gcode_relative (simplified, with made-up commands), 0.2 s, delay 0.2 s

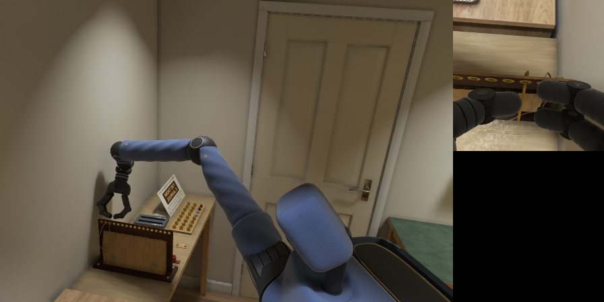R 561 -941 236, 24 51 -82, 91 -42 1, 13, tips 0 -18 159, 15 17 160, -15 17 160. Base. Camera 442 475 1073, -26 -91 -33, -97 25 7

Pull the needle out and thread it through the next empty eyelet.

G91 G1 X0.0 Y-1.2 Z-4.9 A1.6 B-0.8 C0.1 S13.2
